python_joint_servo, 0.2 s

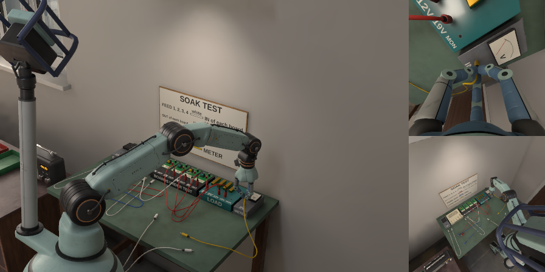R joints 21 55 51 3 66 37, 609 -246 88, 1 0 -100, 50 -87 1, 0, tips 0 -6 144, 7 5 145, -8 5 146. Torso joints 262. Base. Camera -752 -960 1131, 74 51 -45, 58 -81 3
arm.servo_j([0.374, 0.958, 0.887, 0.060, 1.147, 0.651])
arm.gripper.move(0.000)
arm.move_thumb(0.000, -0.006, 0.144)
arm.move_index(0.007, 0.005, 0.145)
arm.move_middle(-0.008, 0.005, 0.146)
torso.move(0.262)
base.move(0.000, 0.000, 0.000)

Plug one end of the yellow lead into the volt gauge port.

arm.servo_j([0.375, 0.979, 0.876, 0.057, 1.146, 0.651])
arm.move_thumb(0.000, -0.004, 0.145)
arm.move_index(0.000, -0.002, 0.143)
arm.move_middle(-0.005, 0.003, 0.145)
